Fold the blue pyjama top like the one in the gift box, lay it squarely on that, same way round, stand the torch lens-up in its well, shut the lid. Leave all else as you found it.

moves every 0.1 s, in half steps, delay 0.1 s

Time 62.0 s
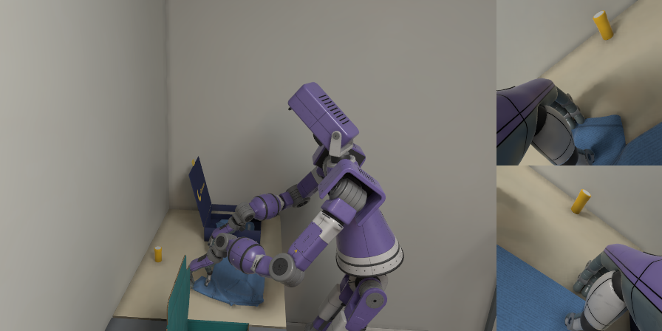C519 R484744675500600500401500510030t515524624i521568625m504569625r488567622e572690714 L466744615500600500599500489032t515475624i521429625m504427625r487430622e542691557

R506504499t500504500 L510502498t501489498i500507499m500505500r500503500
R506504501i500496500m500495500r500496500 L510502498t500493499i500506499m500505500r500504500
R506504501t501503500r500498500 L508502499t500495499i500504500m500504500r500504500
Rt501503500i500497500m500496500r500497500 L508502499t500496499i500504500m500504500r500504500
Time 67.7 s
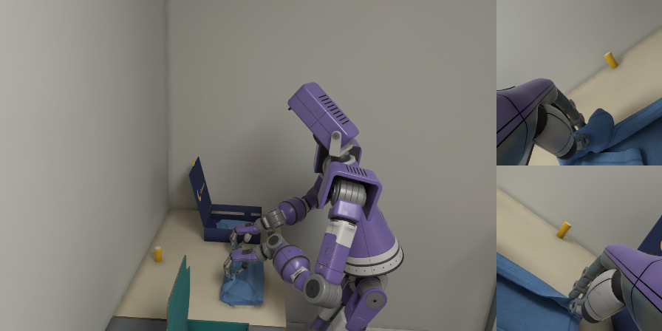C519 R501736673464593504407464510000t516541623i522554626m504551625r488547622e598692720 L499730611464593504593536490000t516458622i522443625m504444624r487448622e569696537

R514510498501500506500 L520518497501500506500
R512510498501500506500 L518518497501500506500
R512510498501500506500 L518520499501500506500
R512512498501500506500 L516518500501500506500
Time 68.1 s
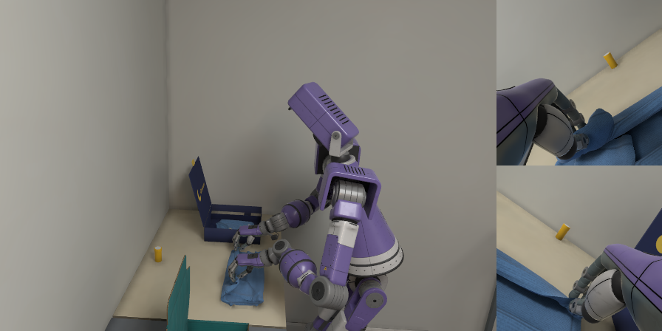C519 R504738673459591505409459509000t516541623i522554626m504551625r488547622e602693719 L502734611459591505591541490000t516458622i522443625m504444624r487448622e574697536

R510510498501500506500 L514516500501500506500
R508508501 L512514498
R504506501501500504500 L508512499501500504500
R502504500 L504508499
